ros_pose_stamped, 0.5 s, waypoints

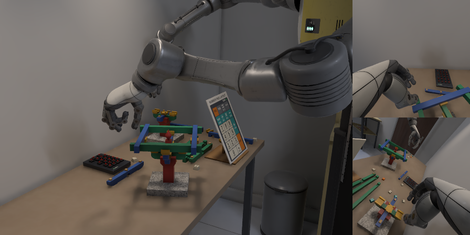R 484 -528 983, -1 1 -100, 69 73 0, 36, tips 14 25 134, 26 76 135, 7 77 136, -11 43 71. L 674 -69 1007, -14 -36 -92, -96 29 4, 25, tips 15 -30 134, 26 -71 136, 7 -72 136, -11 -43 71. Base. Camera 797 794 1288, -28 -92 -29, -96 29 0
right_pose: {position: {x: 0.4836, y: -0.5281, z: 0.9826}, orientation: {x: -0.370, y: -0.929, z: -0.001, w: 0.005}}
right_gripper: {position: 0.0357}
right_thumb: {thumb_x: 0.0143, thumb_y: 0.0246, thumb_z: 0.1341}
right_index: {index_x: 0.0259, index_y: 0.0764, index_z: 0.1353}
right_middle: {middle_x: 0.0069, middle_y: 0.0766, middle_z: 0.1356}
right_ring: {ring_x: -0.0108, ring_y: 0.0432, ring_z: 0.0709}
left_pose: {position: {x: 0.6741, y: -0.0694, z: 1.0071}, orientation: {x: 0.586, y: -0.786, z: 0.102, w: 0.167}}
left_gripper: {position: 0.0251}
left_thumb: {thumb_x: 0.0152, thumb_y: -0.0300, thumb_z: 0.1343}
left_index: {index_x: 0.0260, index_y: -0.0710, index_z: 0.1357}
left_middle: {middle_x: 0.0070, middle_y: -0.0715, middle_z: 0.1355}
left_ring: {ring_x: -0.0106, ring_y: -0.0431, ring_z: 0.0713}
base: {forward: 0.0000, left: 0.0000, turn_left: 0.000}

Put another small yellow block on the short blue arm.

right_pose: {position: {x: 0.4846, y: -0.5259, z: 0.9833}, orientation: {x: -0.370, y: -0.929, z: 0.000, w: 0.005}}
right_gripper: {position: 0.0362}
right_thumb: {thumb_x: 0.0142, thumb_y: 0.0247, thumb_z: 0.1341}
right_index: {index_x: 0.0258, index_y: 0.0765, index_z: 0.1353}
right_middle: {middle_x: 0.0069, middle_y: 0.0763, middle_z: 0.1356}
right_ring: {ring_x: -0.0108, ring_y: 0.0434, ring_z: 0.0708}
left_pose: {position: {x: 0.6752, y: -0.0674, z: 1.0067}, orientation: {x: 0.586, y: -0.786, z: 0.102, w: 0.168}}
left_gripper: {position: 0.0254}
left_thumb: {thumb_x: 0.0147, thumb_y: -0.0293, thumb_z: 0.1344}
left_index: {index_x: 0.0259, index_y: -0.0711, index_z: 0.1357}
left_middle: {middle_x: 0.0070, middle_y: -0.0716, middle_z: 0.1355}
left_ring: {ring_x: -0.0106, ring_y: -0.0431, ring_z: 0.0714}
base: {forward: -0.0073, left: -0.0102, turn_left: -0.052}
